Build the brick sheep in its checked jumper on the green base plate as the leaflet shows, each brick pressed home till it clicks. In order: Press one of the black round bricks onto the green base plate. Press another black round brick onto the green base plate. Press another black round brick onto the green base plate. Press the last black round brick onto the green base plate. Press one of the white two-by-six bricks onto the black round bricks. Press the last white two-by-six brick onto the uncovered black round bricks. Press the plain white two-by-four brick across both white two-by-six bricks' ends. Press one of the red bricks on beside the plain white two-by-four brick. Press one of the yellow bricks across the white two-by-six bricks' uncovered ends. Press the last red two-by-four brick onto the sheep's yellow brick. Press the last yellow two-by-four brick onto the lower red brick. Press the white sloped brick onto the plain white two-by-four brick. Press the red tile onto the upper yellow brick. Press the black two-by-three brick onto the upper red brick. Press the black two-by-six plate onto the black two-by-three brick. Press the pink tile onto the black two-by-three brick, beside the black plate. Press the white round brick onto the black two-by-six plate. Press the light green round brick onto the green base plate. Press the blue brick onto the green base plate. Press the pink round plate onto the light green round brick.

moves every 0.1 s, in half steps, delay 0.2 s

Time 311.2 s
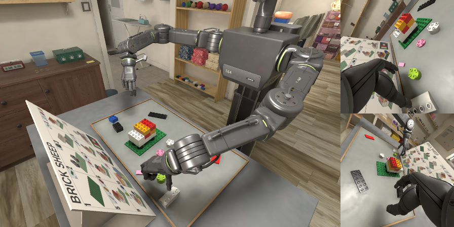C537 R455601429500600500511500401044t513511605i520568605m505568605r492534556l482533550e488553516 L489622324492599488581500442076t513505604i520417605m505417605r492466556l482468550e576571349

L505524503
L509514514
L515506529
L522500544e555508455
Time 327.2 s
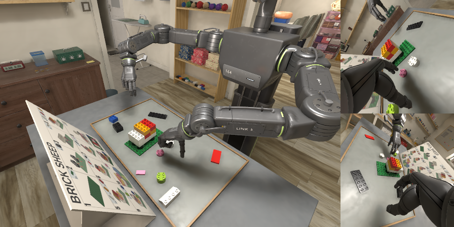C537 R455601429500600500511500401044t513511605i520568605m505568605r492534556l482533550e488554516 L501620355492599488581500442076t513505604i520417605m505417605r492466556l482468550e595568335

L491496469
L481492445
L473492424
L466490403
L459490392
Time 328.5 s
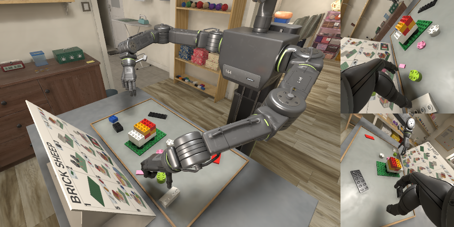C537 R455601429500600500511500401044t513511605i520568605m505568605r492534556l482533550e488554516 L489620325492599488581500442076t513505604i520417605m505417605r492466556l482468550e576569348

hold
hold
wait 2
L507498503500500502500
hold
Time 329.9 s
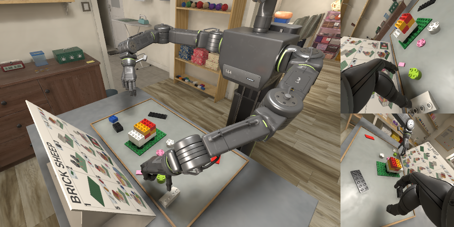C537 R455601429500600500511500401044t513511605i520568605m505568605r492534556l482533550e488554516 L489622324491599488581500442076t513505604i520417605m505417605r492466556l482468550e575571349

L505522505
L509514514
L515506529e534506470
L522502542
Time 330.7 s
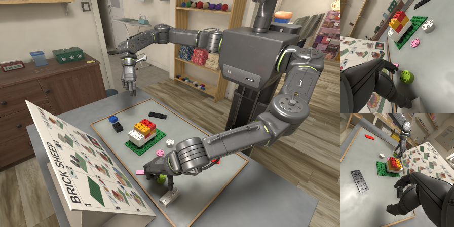C537 R455601429500600500511500401044t513511605i520568605m505568605r492534556l482533550e488554516 L491627331491599487582500442076t513505604i520417605m505417605r492466556l482468550e584573343

L528498561
L528500561
L528498561
L528498561e522492487
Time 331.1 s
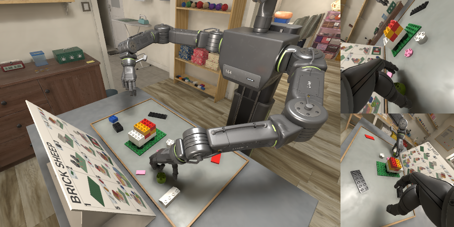C537 R455601429500600500511500401044t513511605i520568605m505568605r492534556l482533550e488554516 L495628340491599487582500442076t513505604i520417605m505417605r492466556l482468550e591573339

L526498560e514486489
L525498556e512488491
L522498551
L516494535
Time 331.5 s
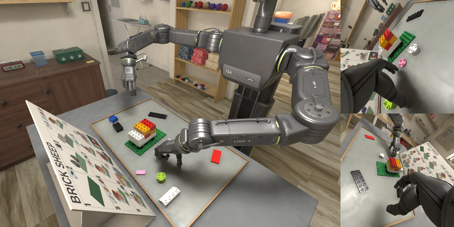C537 R455601429500600500511500401044t513511605i520568605m505568605r492534556l482533550e488554516 L499627349491599487582500442076t513505604i520417605m505417605r492466556l482468550e594571337

L510486518
L506478507
L504470501
L502464502
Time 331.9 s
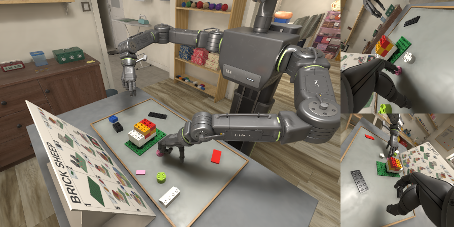C537 R455601429500600500511500401044t513511605i520568605m505568605r492534556l482533550e488554516 L501626355491599488581500442076t513505604i520417605m505417605r492466556l482468550e595570336

L502462502
L502470502
hold
hold
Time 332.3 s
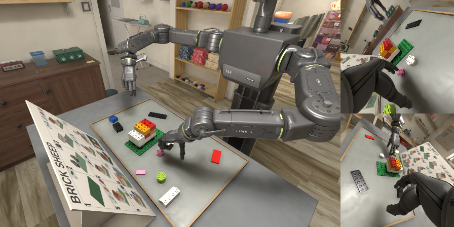C537 R455601429500600500511500401044t513511605i520568605m505568605r492534556l482533550e488554516 L501621355491599488581500442076t513505604i520417605m505417605r492466556l482468550e596568335

L504496499
hold
hold
hold
hold
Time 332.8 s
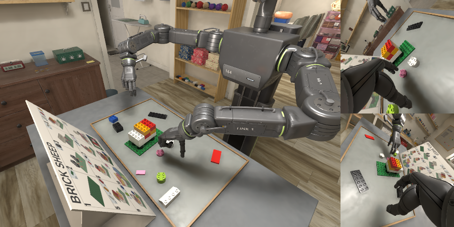C537 R455601429500600500511500401044t513511605i520568605m505568605r492534556l482533550e488554516 L501620355491599488581500442076t513505604i520417605m505417605r492466556l482468550e596567335

L502500500
L500500498
hold
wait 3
L499496486
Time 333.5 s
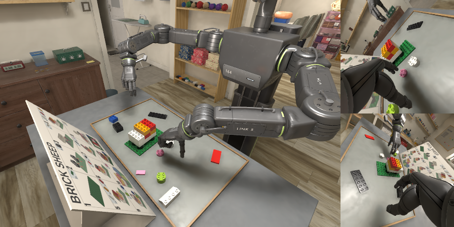C537 R455601429500600500511500401044t513511605i520568605m505568605r492534556l482533550e488554516 L501620355491599488581500442076t513505604i520417605m505417605r492466556l482468550e596567335

L491496469
L481494445
L473492424
L466488405
L461488392
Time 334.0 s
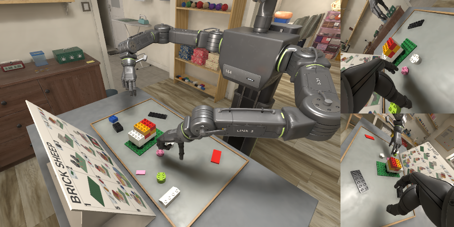C537 R455601429500600500511500401044t513511605i520568605m505568605r492534556l482533550e488554516 L499620350491599488581500442076t513505604i520417605m505417605r492466556l482468550e594568336

L461492392
L466498401
L473508424
L482514447
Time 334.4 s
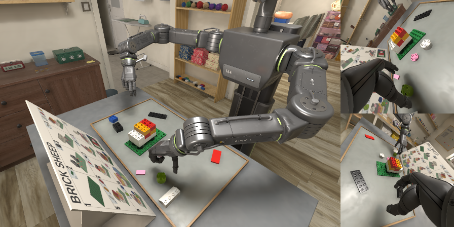C537 R455601429500600500511500401044t513511605i520568605m505568605r492534556l482533550e488554516 L493618333491599488581500442076t513505604i520417605m505417605r492466556l482468550e584569342

L491514471
hold
hold
hold
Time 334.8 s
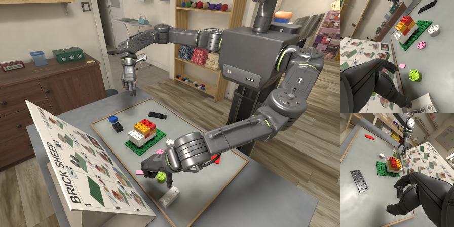C537 R455601429500600500511500401044t513511605i520568605m505568605r492534556l482533550e488554516 L489620325491599489581501442076t513505604i520417605m505417605r492466556l482468550e576569348

hold
hold
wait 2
L507498503
hold
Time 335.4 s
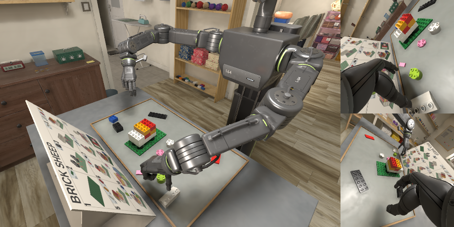C537 R455601429500600500511500401044t513511605i520568605m505568605r492534556l482533550e488554516 L489620324491599488581500442076t513505604i520417605m505417605r492466556l482468550e576569348

hold
hold
hold
L504508501
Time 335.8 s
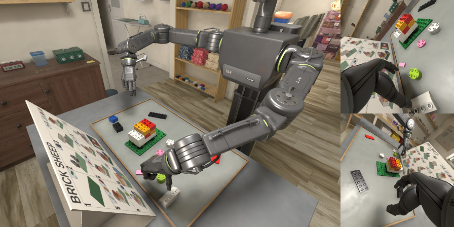C537 R455601429500600500511500401044t513511605i520568605m505568605r492534556l482533550e488554516 L489621324491599488581500442076t513505604i520417605m505417605r492466556l482468550e576569348

L504520501
L504528501
L504530501
L505528503
L507524505
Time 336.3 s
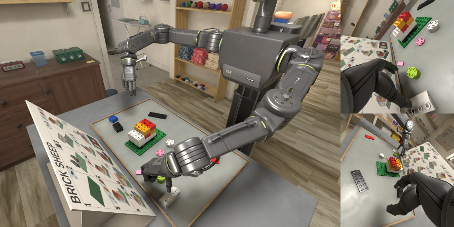C537 R455601429500600500511500401044t513511605i520568605m505568605r492534556l482533550e488554516 L489625324491599488581500442076t513505604i520417605m505417605r492466556l482468550e575571349

L510516516
L517506529e534506468
L522500542
L526500554
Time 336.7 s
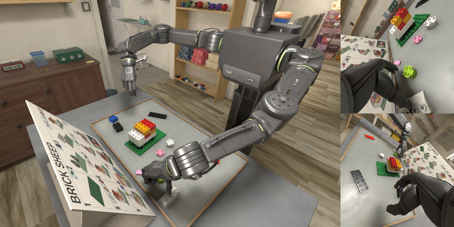C537 R455601429500600500511500401044t513511605i520568605m505568605r492534556l482533550e488554516 L490627326491599488581500442077t512506604i520417605m505417605r492466556l482468550e577573348

L528500559
L528500561
L528498561
L528498561
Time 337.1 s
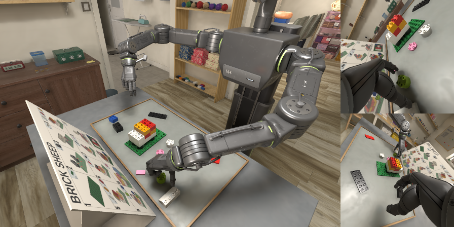C537 R455601429500600500511500401044t513511605i520568605m505568605r492534556l482533550e488554516 L493627334491599487582500442076t513505604i520417605m505417605r492466556l482468550e586573341

L528498561
L528498559
L528498559e522492487
L526498560e518490490
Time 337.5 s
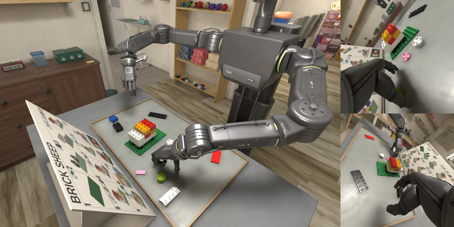C537 R455601429500600500511500401044t513511605i520568605m505568605r492534556l482533550e488554516 L497627344491599487582500442076t513505604i520417605m505417605r492466556l482468550e592572338

L525500556e512488491
L522498551
L516494535
L511486520
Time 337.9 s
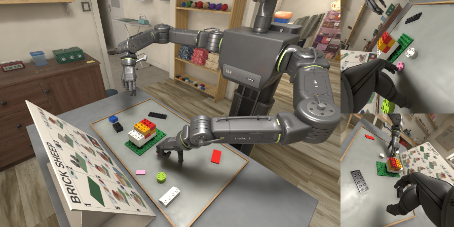C537 R455601429500600500511500401044t513511605i520568605m505568605r492534556l482533550e488554516 L500627352491599487581500442076t513505604i520417605m505417605r492466556l482468550e595571336

L506478507
L504470501
L502462502
L502460502
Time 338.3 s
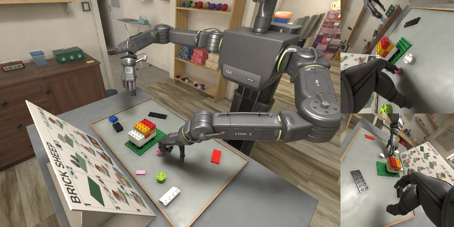C537 R455601429500600500511500401044t513511605i520568605m505568605r492534556l482533550e488554516 L501624355491599488581500442076t513505604i520417605m505417605r492466556l482468550e596569336

L502470502
hold
hold
hold
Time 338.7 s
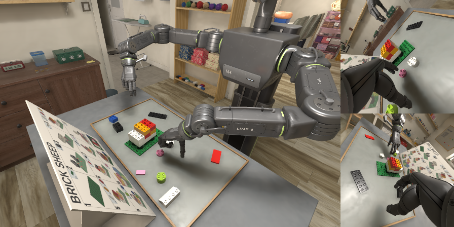C537 R455601429500600500511500401044t513511605i520568605m505568605r492534556l482533550e488554516 L501620355491599488581500442076t513505604i520417605m505417605r492466556l482468550e596567335

hold
hold
hold
L502498498
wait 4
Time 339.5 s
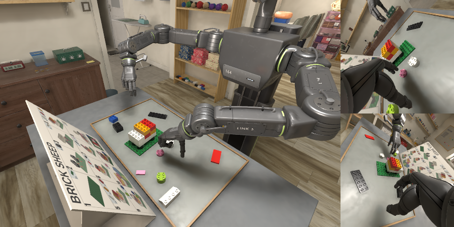C537 R455601429500600500511500401044t513511605i520568605m505568605r492534556l482533550e488554516 L501620355491599488581500442076t513505604i520417605m505417605r492466556l482468550e596567335

L497498486
L491496469
L481494445
L473492424
L466490405
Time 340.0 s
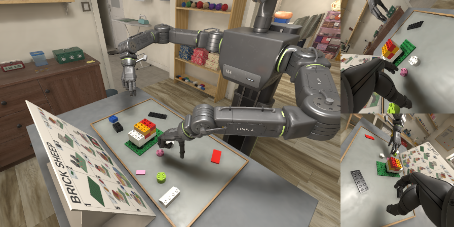C537 R455601429500600500511500401044t513511605i520568605m505568605r492534556l482533550e488554516 L500620352491599488581500442076t513505604i520417605m505417605r492466556l482468550e595567336

L459488392
L459492392
L464498402
L475508424
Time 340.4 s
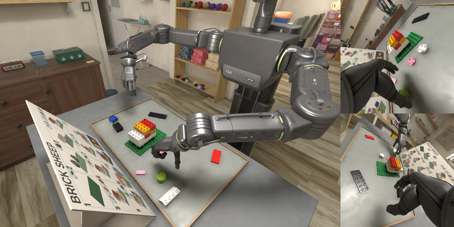C537 R455601429500600500511500401044t513511605i520568605m505568605r492534556l482533550e488554516 L494618338491599488581500442076t513505604i520417605m505417605r492466556l482468550e587569340

L484514446
L493514469
hold
hold
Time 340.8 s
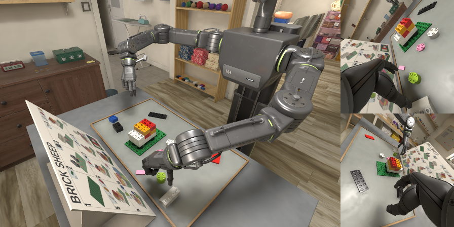C537 R455601429500600500511500401044t513511605i520568605m505568605r492534556l482533550e488554516 L490619326491599489581501442076t513505604i520417605m505417605r492466556l482468550e577569347

hold
hold
hold
hold
L505498503
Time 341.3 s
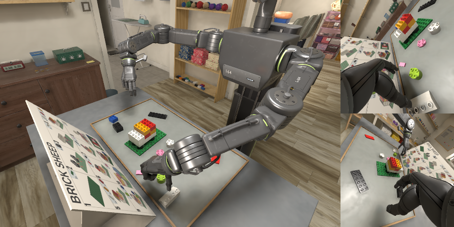C537 R455601429500600500511500401044t513511605i520568605m505568605r492534556l482533550e488554516 L489620324491599488581500442076t513505604i520417605m505417605r492466556l482468550e576569348

hold
L507498503
L507498503
hold
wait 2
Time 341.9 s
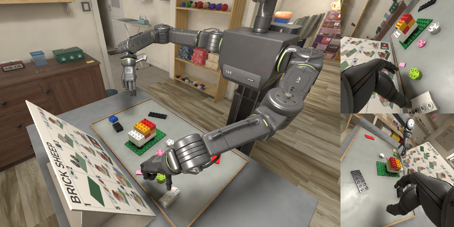C537 R455601429500600500511500401044t513511605i520568605m505568605r492534556l482533550e488554516 L489620324491599488581500442076t513505604i520417605m505417605r492466556l482468550e576569348

L504510501
L504522501
L504530501
L504532501
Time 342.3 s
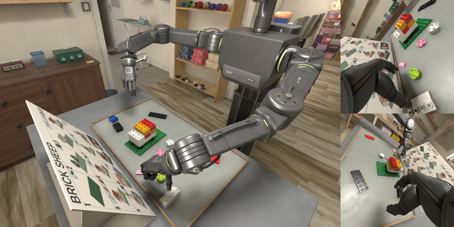C537 R455601429500600500511500401044t513511605i520568605m505568605r492534556l482533550e488554516 L489622324491599488581500442076t513505604i520417605m505417605r492466556l482468550e576570348

L503526503
L505522505
L510514516
L517508529e532504468
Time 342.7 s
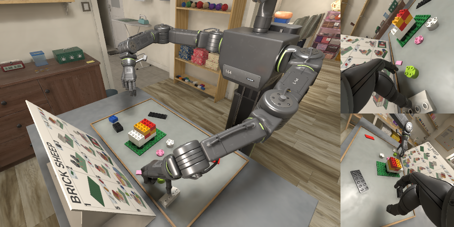C537 R455601429500600500511500401044t513511605i520568605m505568605r492534556l482533550e488554516 L489627325491599488581500442076t513505604i520417605m505417605r492466556l482468550e575572350

L522502542e552502458
L526500554500500500500
L528500559
L528498561
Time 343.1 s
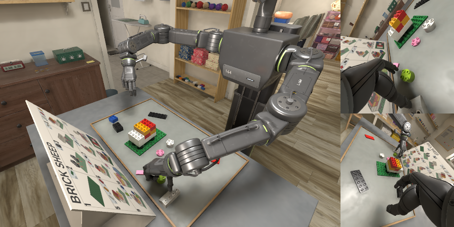C537 R455601429500600500511500401044t513511605i520568605m505568605r492534556l482533550e488554516 L491628330491599487581500442076t513505604i520417605m505417605r492466556l482468550e582573344

L528498561
L528498561
L528500561
L528500561
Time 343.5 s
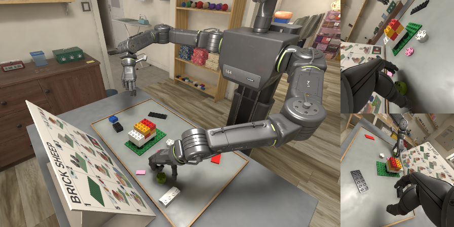C537 R455601429500600500511500401044t513511605i520568605m505568605r492534556l482533550e488554516 L495627339491599487581500442076t513505604i520417605m505417605r492466556l482468550e589572339

L526498560
L528498559
L525498556
L524498550e513492493
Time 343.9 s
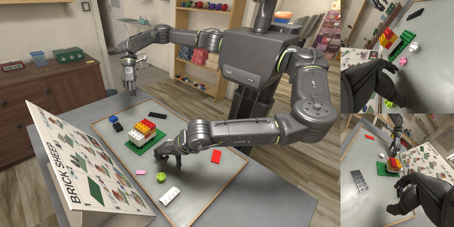C537 R455601429500600500511500401044t513511605i520568605m505568605r492534556l482533550e488554516 L499627349491599487581500442076t513505604i520417605m505417605r492466556l482468550e593571337

L516494535e503486495
L510486518e503488497
L506478507e500488498
L504470501
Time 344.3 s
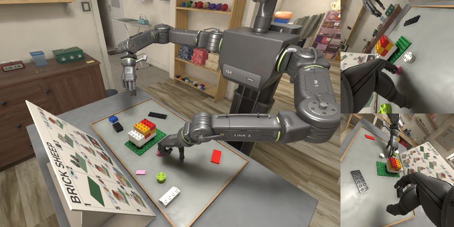C537 R455601429500600500511500401044t513511605i520568605m505568605r492534556l482533550e488554516 L501627355491599487581500442076t513505604i520417605m505417605r492466556l482468550e595570336

L502462502
L502460502
L502470502
hold
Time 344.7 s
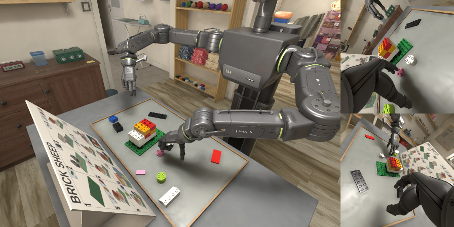C537 R455601429500600500511500401044t513511605i520568605m505568605r492534556l482533550e488554516 L501622355491599488581500442076t513505604i520417605m505417605r492466556l482468550e596567335

L502492500
L502496500
hold
hold
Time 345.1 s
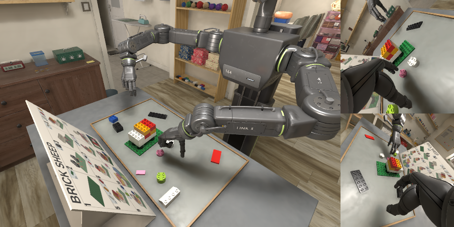C537 R455601429500600500511500401044t513511605i520568605m505568605r492534556l482533550e488554516 L501620355491599488581500442076t513505604i520417605m505417605r492466556l482468550e596566335

hold
hold
hold
L502500498
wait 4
L497496486
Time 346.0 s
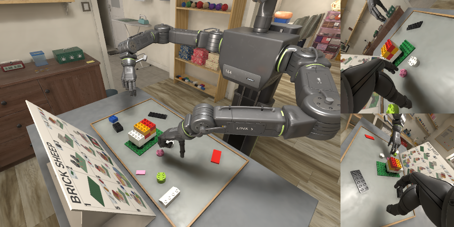C537 R455601429500600500511500401044t513511605i520568605m505568605r492534556l482533550e488554516 L501620355491599488581500442076t513505604i520417605m505417605r492466556l482468550e595567335

L491496469
L481492445
L473492424
L466490405
L461488392
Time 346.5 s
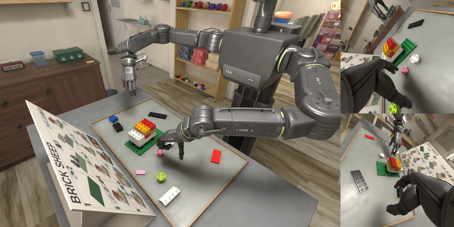C537 R455601429500600500511500401044t513511605i520568605m505568605r492534556l482533550e488554516 L498619348492599488581500442076t513505604i520417605m505417605r492466556l482468550e593567336

L461492392
L466498401
L475508424
L484514446
